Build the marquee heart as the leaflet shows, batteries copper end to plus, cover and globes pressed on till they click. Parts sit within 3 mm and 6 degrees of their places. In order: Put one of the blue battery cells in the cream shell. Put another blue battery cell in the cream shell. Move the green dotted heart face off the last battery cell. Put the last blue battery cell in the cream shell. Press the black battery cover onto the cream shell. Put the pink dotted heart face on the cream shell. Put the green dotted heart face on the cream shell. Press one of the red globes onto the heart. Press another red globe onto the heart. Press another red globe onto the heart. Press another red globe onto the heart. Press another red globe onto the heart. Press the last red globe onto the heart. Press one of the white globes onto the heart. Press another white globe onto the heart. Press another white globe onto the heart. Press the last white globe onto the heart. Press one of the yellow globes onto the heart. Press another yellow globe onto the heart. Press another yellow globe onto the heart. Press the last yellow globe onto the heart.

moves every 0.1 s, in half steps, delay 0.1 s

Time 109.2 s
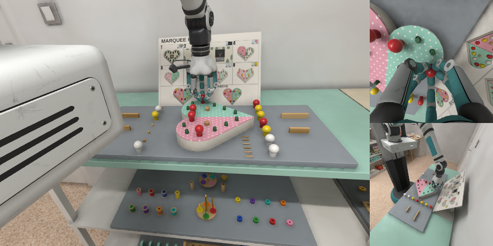C531 R510573417501600500562500578018t500483645i515495645m510513646r490514646l483495646e480439350

R501524496t500521487i471510479m482476479r519475478l530509478
R501522496t500524485i468511475m480473475r520473474l533511474
R501510496t500526482i466512471m479471471r522471471l535511470
R501500496
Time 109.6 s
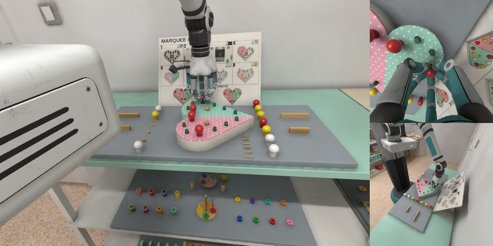C531 R509574418501600500562499578017t500483645i515495645m510512645r490513645l483495646e481440351

R501492496
R501488496
R501486496
hold
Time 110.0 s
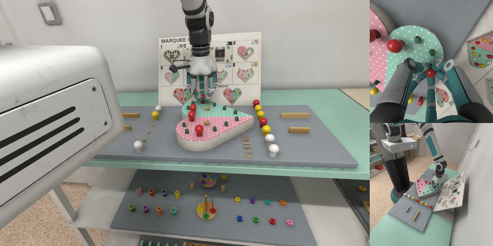C531 R510573417501600500562500578017t500483645i515495645m510512645r490513645l483495646e480439350

hold
hold
hold
R500500498t500520488i473509480m482477480r517476480l529509480
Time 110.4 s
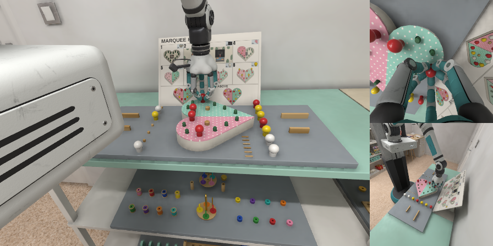C531 R510572417501600500562500578017t500483645i515494645m510512645r490513645l483495646e480438350

R500504498t500507497i490504495m493491495r507491495l511503495
Rt500499500i500500501m500499500r500500501l500500501
Ri501500500m500500499r500500499l500500499
Rt500500499m500500499r500500499l500500499
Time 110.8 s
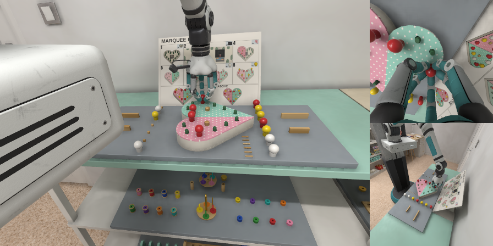C531 R509573417501600500562500578021t500481646i517494647m511514646r489515647l482495647e480439350

Rt500500499i500500499m500500499r500500499l500500499
Rt500498499i501499499m501501499r499501499l498499499
Rt500497499i502499499m501501499r499501499l498499499
R502494498t500499500i500500499m500500499l499500499
R506476497t500499500i501500499m500501499l499500500
